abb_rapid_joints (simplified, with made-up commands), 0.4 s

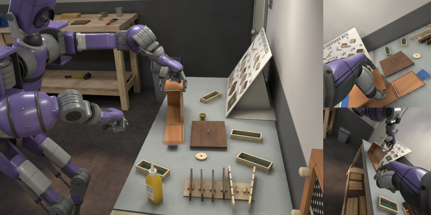R joints 111 77 -84 109 116 -49 -39, 484 -238 972, 9 16 -98, 49 85 18, 0, tips 32 78 95, 29 110 122, 6 40 64, -10 37 59. L joints 113 25 -72 90 52 -87 70, 626 46 1018, 1 -11 -99, -99 -15 1, 46, tips 15 -6 124, 15 -88 125, 6 -45 62, -10 -43 56. Torso joints 398. Base. Camera 844 -1026 1507, -22 86 -46, 98 21 -6
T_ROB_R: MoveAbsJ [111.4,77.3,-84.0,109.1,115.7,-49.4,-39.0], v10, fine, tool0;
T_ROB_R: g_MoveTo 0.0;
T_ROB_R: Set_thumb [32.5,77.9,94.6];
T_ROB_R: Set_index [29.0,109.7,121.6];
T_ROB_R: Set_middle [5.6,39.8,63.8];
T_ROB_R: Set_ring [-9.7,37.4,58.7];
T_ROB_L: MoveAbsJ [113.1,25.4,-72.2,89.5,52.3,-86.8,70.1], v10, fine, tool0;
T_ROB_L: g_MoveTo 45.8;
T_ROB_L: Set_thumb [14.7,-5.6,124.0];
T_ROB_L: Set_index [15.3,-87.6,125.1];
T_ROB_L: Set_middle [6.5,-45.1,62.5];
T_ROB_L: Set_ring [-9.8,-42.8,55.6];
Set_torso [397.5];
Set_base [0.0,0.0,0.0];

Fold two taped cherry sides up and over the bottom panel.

T_ROB_R: Set_thumb [32.7,77.7,94.8];
T_ROB_R: Set_index [28.6,109.4,121.3];
T_ROB_R: Set_middle [5.6,39.0,64.5];
T_ROB_R: Set_ring [-9.6,37.4,58.6];
T_ROB_L: MoveAbsJ [110.7,24.9,-73.8,89.6,49.4,-85.7,71.1], v80, fine, tool0;
T_ROB_L: g_MoveTo 30.7;
T_ROB_L: Set_thumb [13.6,-17.7,123.5];
T_ROB_L: Set_index [15.9,-75.6,124.8];
T_ROB_L: Set_middle [6.5,-45.2,62.5];
T_ROB_L: Set_ring [-9.8,-42.4,55.8];
Set_base [0.1,0.1,0.0];
